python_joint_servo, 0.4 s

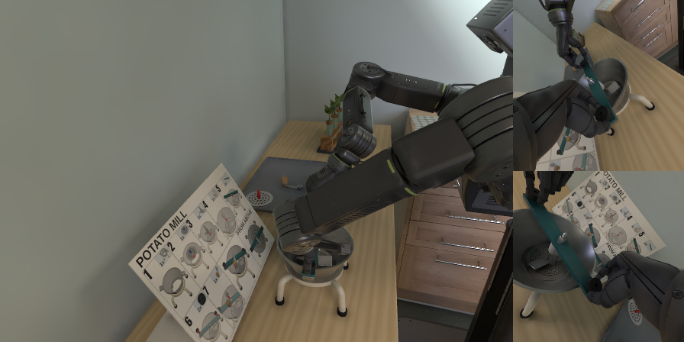R joints 105 5 -106 106 62 -65 86, 452 125 995, 0 0 -100, 90 43 0, 12, tips 12 23 104, 13 57 106, 5 37 54, -8 34 49, -18 33 44. L joints -30 134 -6 101 -1 51 70, 438 337 994, 0 0 -100, -12 99 0, 13, tips 13 -21 104, 12 -57 106, 5 -37 55, -8 -33 50, -17 -33 45. Torso joints 720. Base. Camera 339 841 1498, 33 -82 -47, -94 -33 -7
right.servo_j([1.841, 0.095, -1.844, 1.852, 1.082, -1.131, 1.501])
right.gripper.move(0.012)
right.move_thumb(0.012, 0.023, 0.104)
right.move_index(0.013, 0.057, 0.106)
right.move_middle(0.005, 0.037, 0.054)
right.move_ring(-0.008, 0.034, 0.049)
right.move_little(-0.018, 0.033, 0.044)
left.servo_j([-0.518, 2.345, -0.097, 1.759, -0.012, 0.897, 1.219])
left.gripper.move(0.013)
left.move_thumb(0.013, -0.021, 0.104)
left.move_index(0.012, -0.057, 0.106)
left.move_middle(0.005, -0.037, 0.055)
left.move_ring(-0.008, -0.033, 0.050)
left.move_little(-0.017, -0.033, 0.045)
torso.move(0.720)
base.move(0.000, 0.000, 0.000)

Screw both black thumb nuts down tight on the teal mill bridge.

right.servo_j([1.784, 0.220, -1.821, 1.782, 1.370, -0.770, 0.614])
right.gripper.move(0.016)
right.move_thumb(0.010, 0.019, 0.104)
right.move_index(0.014, 0.060, 0.106)
right.move_ring(-0.008, 0.034, 0.050)
right.move_little(-0.018, 0.033, 0.045)
left.servo_j([-0.324, 2.386, -0.286, 2.029, 0.191, 0.393, 1.545])
left.gripper.move(0.018)
left.move_thumb(0.012, -0.017, 0.104)
left.move_index(0.013, -0.057, 0.105)
left.move_middle(0.005, -0.037, 0.056)
left.move_little(-0.018, -0.033, 0.046)
base.move(0.000, 0.000, 0.001)
